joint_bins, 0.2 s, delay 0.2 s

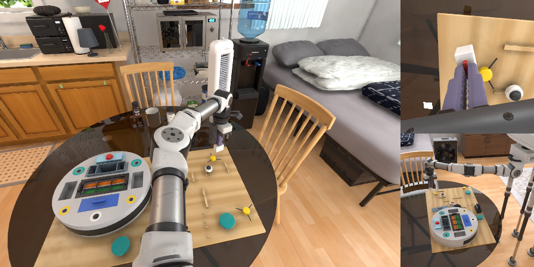R joints 9 94 103 46 78 83 29, 830 -359 91, 1 0 -100, -99 -12 -1, 5. Torso joints 591. Base. Camera 250 -33 655, 73 -30 -61, -37 -93 0

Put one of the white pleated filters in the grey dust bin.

104 134 127 151 125 128 103 0 128 128 128 128
